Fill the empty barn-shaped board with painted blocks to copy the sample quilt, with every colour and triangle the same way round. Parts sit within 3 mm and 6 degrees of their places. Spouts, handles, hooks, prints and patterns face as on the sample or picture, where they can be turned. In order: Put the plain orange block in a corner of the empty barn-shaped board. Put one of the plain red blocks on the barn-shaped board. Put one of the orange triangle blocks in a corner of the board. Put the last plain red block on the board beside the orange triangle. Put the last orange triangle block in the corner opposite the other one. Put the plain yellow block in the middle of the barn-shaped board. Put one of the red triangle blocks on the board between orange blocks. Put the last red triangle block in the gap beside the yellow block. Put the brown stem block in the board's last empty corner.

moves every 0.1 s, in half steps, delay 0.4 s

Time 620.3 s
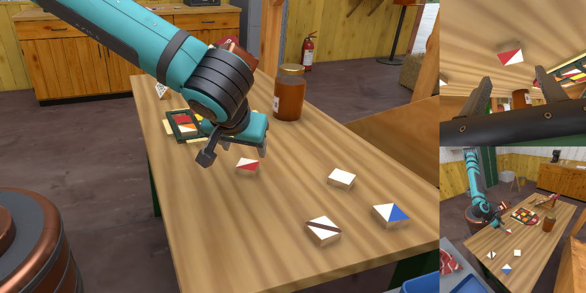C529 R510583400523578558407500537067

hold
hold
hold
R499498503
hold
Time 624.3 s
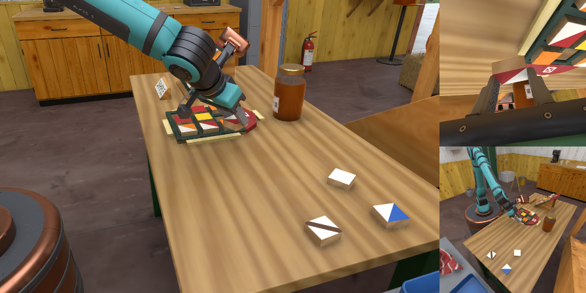C529 R507582440545579543431500572043

R480512587502534499500
R484516570502528499500
R489520546502520499500
R492520527
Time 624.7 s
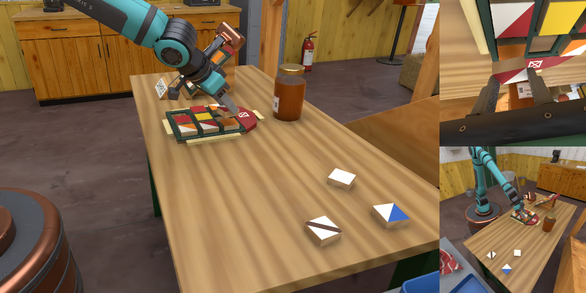C529 R504583458554579529452500588043

R495514513502506499500
hold
hold
hold
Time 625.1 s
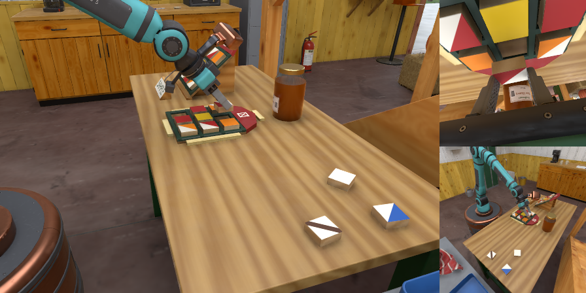C529 R501586470558579520467500595043

hold
hold
hold
R498496496
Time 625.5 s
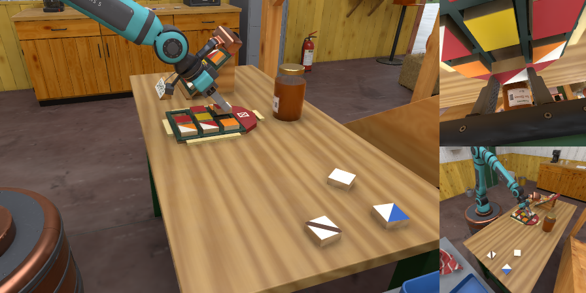C529 R501588472559578519470500595043

hold
hold
R498496496
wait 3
R499510498
R501520497
R501530497
R501530497
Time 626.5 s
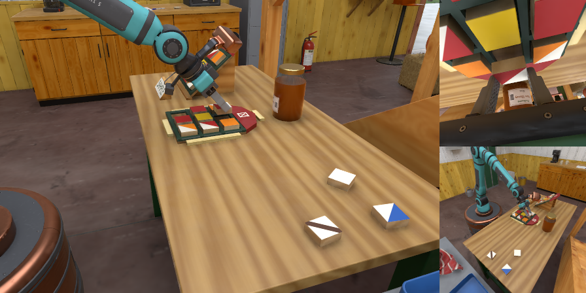C529 R501588472559578519470500595043

R499524498
R497516499
R497508499
R497504499500500500510
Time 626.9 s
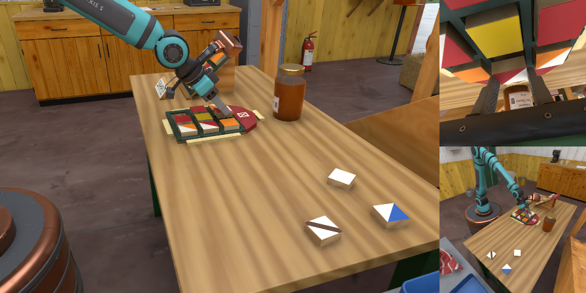C529 R501591472559579519470500595043

R499500498500500500506
hold
hold
hold
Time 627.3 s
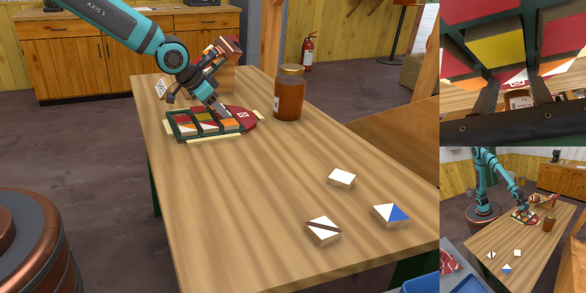C529 R501594471559578519470500595043

hold
hold
hold
R497492499
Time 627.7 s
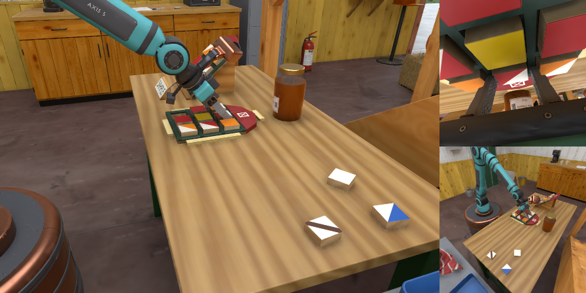C529 R501595471559579519470500595053

R490474498
R486452493
R490440482
R500440465500500500518
R521450432
R539460398500498500500
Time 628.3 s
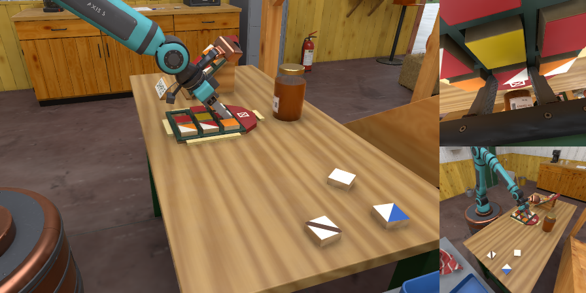C529 R501594471559579519470500595049

R550470372500496500500
R553476360
R554482355499496498500
R553486354499496498500
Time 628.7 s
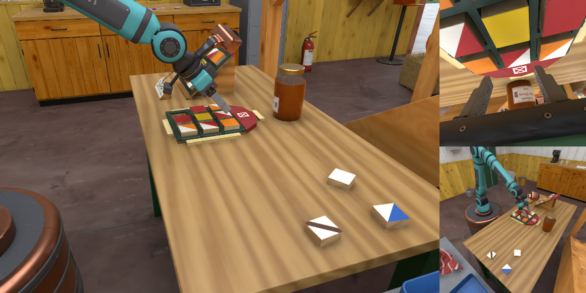C529 R501585467559579519470500595067

R552488352499496498500
R549490349500496500500
R547492350500496500500
R544494349500496500500
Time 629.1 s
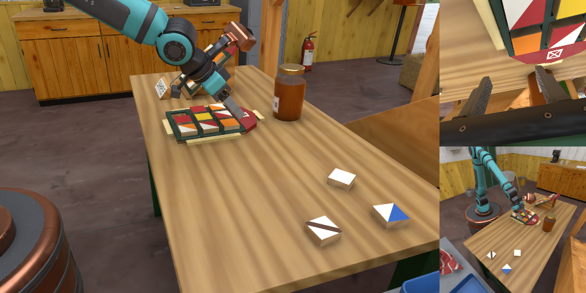C529 R509582447558579520468500595067

R544494349499496498500
R542494349499496498500
R540496348499496498500
R538496349500496500500
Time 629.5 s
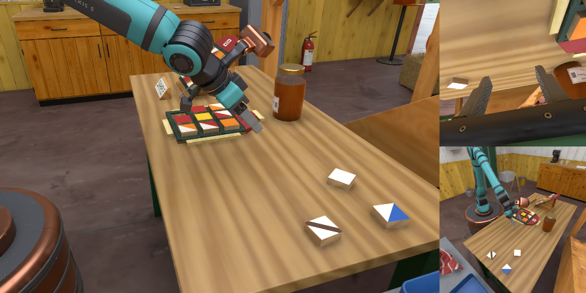C529 R517580424558579522465499594067

R535500348500496500500
R535498348500496500500
R533502347497496499500
R529504349497496499500
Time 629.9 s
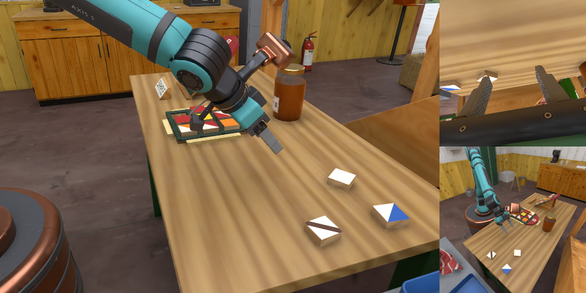C529 R524580401558578523463499593067

R525512359497496499500
R519518377500496500500
R517524412
R512524447
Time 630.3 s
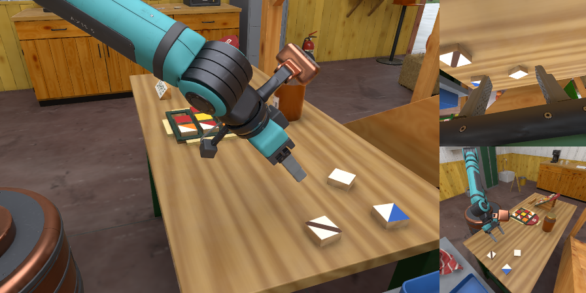C529 R530580377557578525461499592067

R508518477
hold
hold
hold
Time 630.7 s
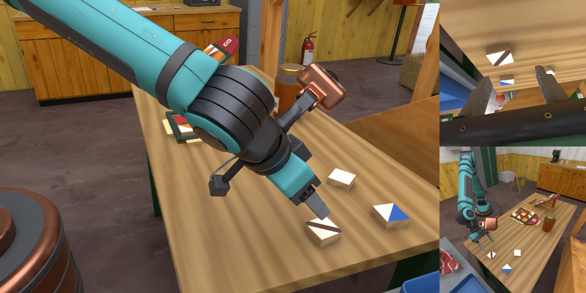C529 R534583357556578526459499591067

hold
R498498501
hold
R499498503
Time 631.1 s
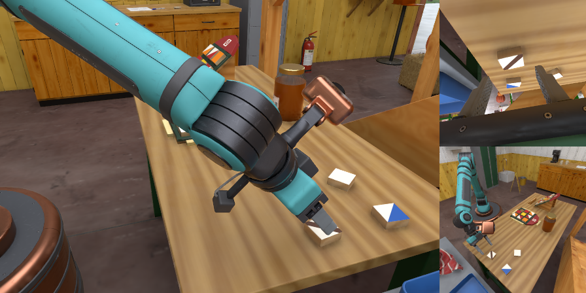C529 R535585354556578526458499591067

hold
R498496505
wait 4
R509512505
R519526509
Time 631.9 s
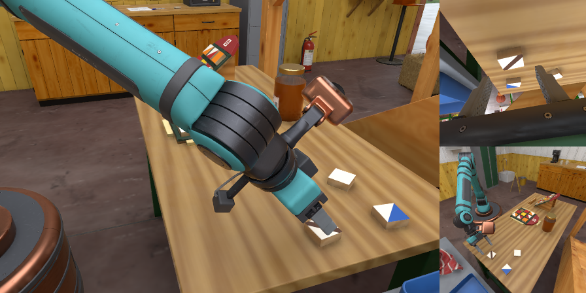C529 R535585354556578526459500591067

R530544515
R536550517
R531546517
R523534514
R513520510
R507510506
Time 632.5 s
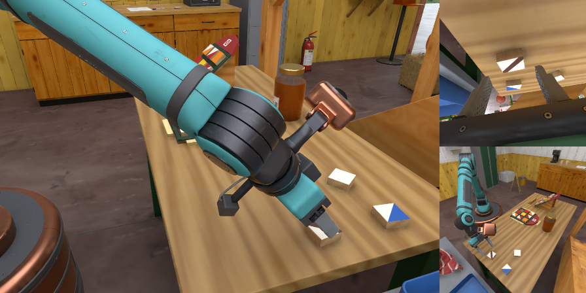C529 R537589355556578526459500591067

hold
hold
R498498501499500498460
R498498501500500500460
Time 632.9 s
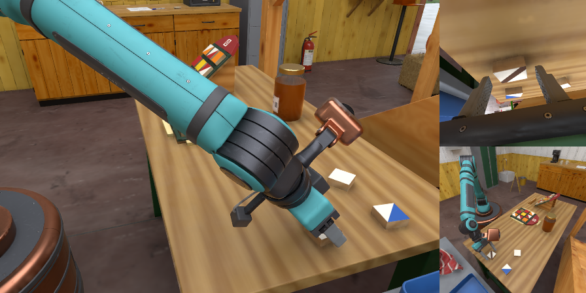C529 R541595357556578526458499591067

R498498501500500500460
R498496501500500500460
R498494501498500501490
R498478501498500501490
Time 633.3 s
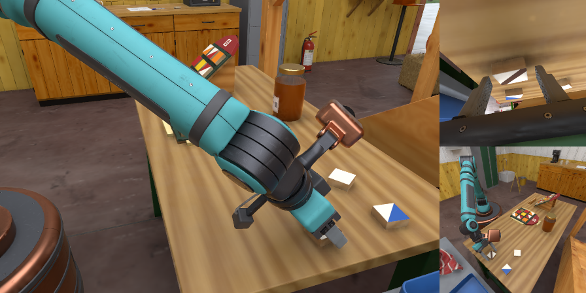C529 R542596357557578526459500591059

R497458503500500500490
R492444512
R483442527
R465448556499502498500
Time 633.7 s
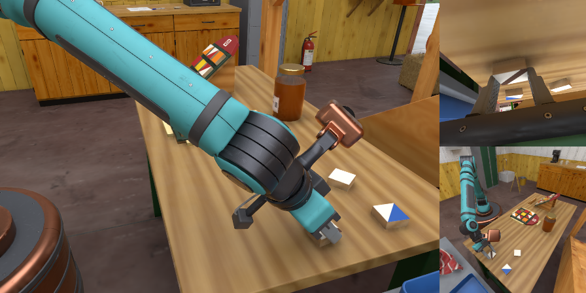C529 R542596357556578526458500591043

R448456587
R432466612500504500500
R424474624
R422484627500504500500
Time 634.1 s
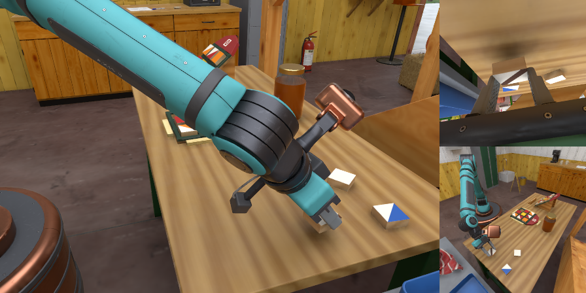C529 R541589359556578526459499591043

R420488628
R419490630500504500500
R420490628
R420492628
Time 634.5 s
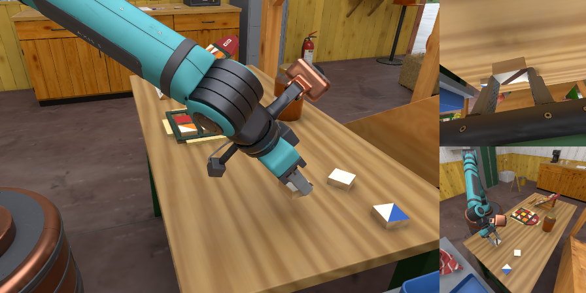C529 R531584375557578525460500592043

R420494628500502500500
R420496628500504500500
R420496628
R420496628
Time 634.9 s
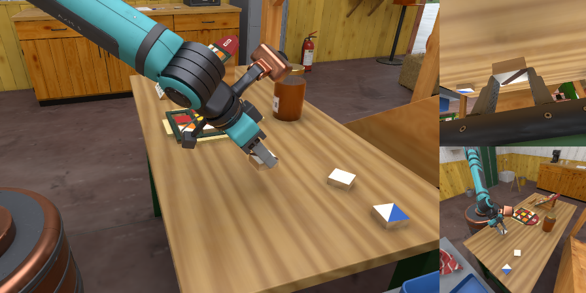C529 R519583395558578523462500593043

R420496628501502502500
R420496628501504502500
R420498628
R420498628502504499500
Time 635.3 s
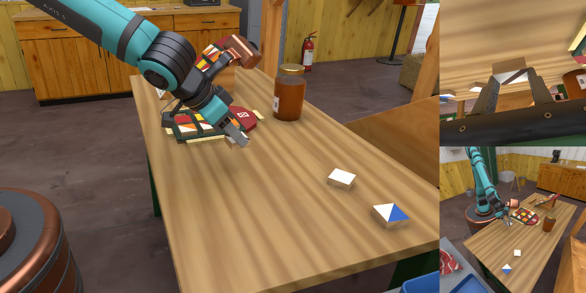C529 R507582415559578522464501593043

R420500628
R420500628502502499500
R420502628500502500500
R420504628500504500500
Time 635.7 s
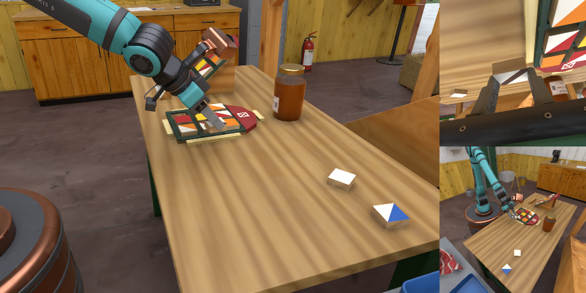C529 R494582435558579521466500594043

R422506627
R427512618
R434516604503502501500
R451520578
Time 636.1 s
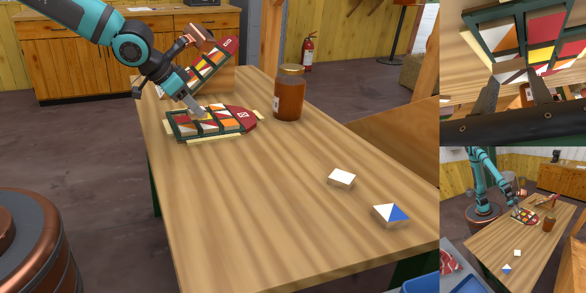C529 R482583454559578520468501595043

R467522549
R482516525
hold
hold
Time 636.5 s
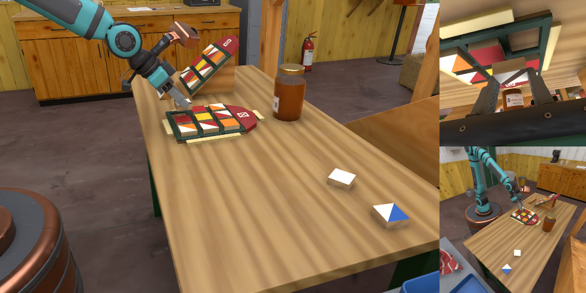C529 R471585472559578519469501595043

hold
hold
hold
hold
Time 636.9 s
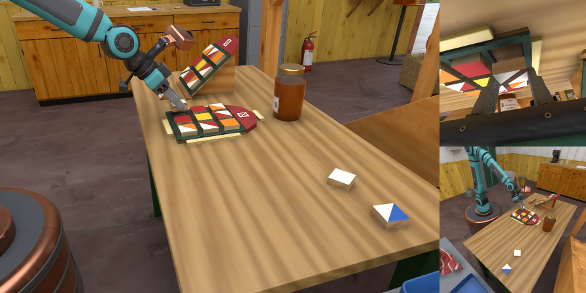C529 R468588477559578519470500595043

hold
R498498496
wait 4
R499508498
R498518496500502500500
R498528496
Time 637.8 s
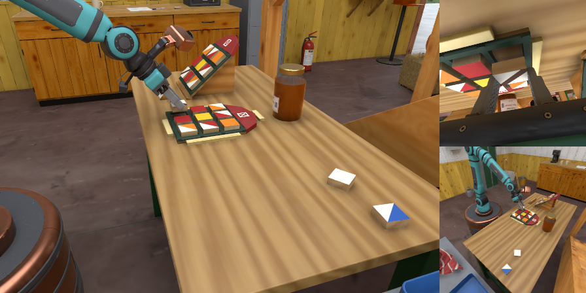C529 R468588477559578519470500595043

R497530499
R497526499
R499518498
hold
R499502498500500500510
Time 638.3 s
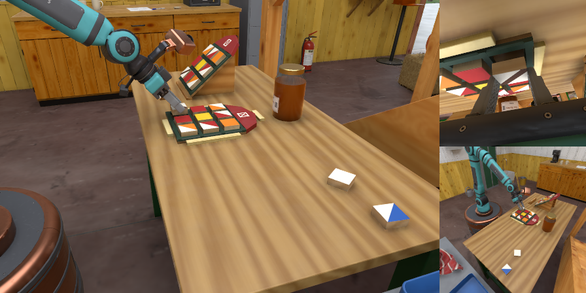C529 R468591476559578519470500595043

R497498499500500500506
hold
hold
R497494499
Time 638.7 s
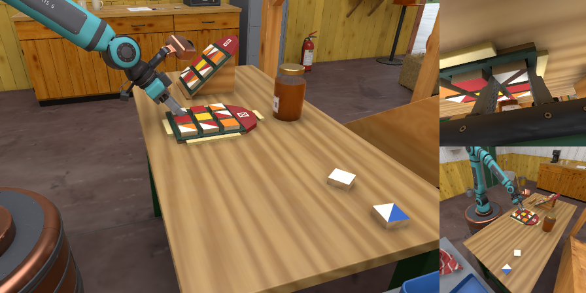C529 R468594476559579518470500596044

R493474499
R487452495
R480438493
R475432491500500500525
R460420487
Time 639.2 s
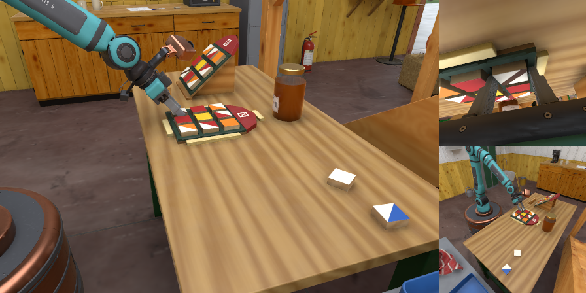C529 R468594476559579518470500596049

R443408483
R430402478
R430410478
R442430481
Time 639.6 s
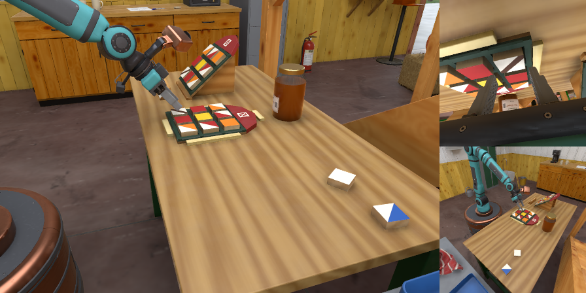C529 R466587476559579518470500596055

R458452488
R475472491
hold
hold
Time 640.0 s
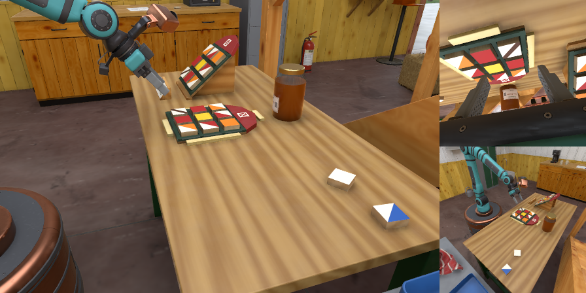C529 R457573473559578518470500596074

hold
hold
hold
hold
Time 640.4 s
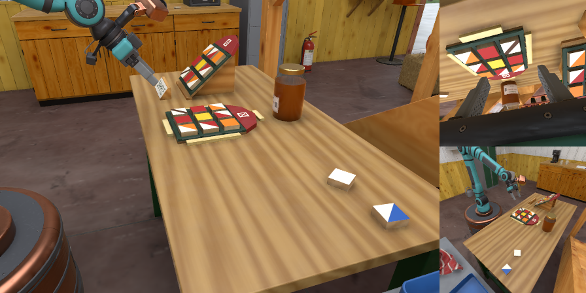C529 R452567471559579518470500596074

hold
hold
hold
hold
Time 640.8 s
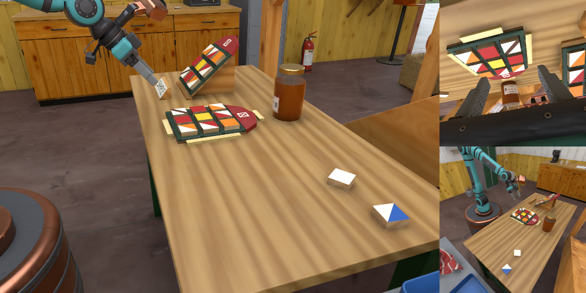C529 R452567471559579518470500596074

hold
hold
hold
hold
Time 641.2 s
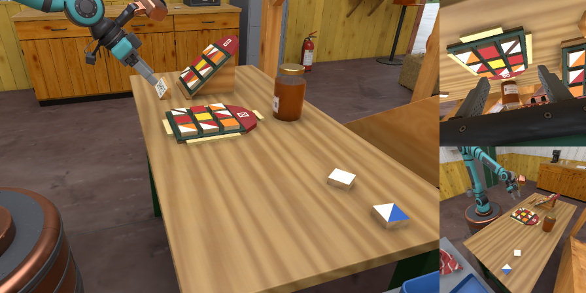C529 R452567471559579518470500596074

done
